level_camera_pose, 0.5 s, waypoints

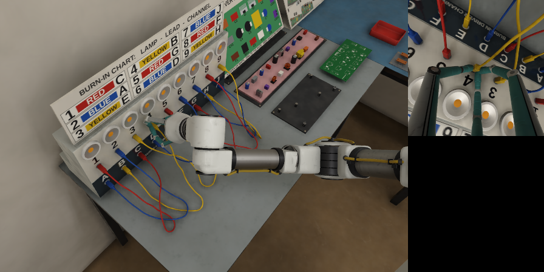R -151 800 604, -57 63 53, -68 0 -73, 6, tips 0 -12 198, 4 7 197, -3 7 197. Base. Camera 957, 1 82 58, 100 -1 0
R462700401443563553432500427006t500500500i500500500m500500500 B500500500

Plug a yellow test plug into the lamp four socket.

R460701403443562553432499427043t500533486i469477481m531477481
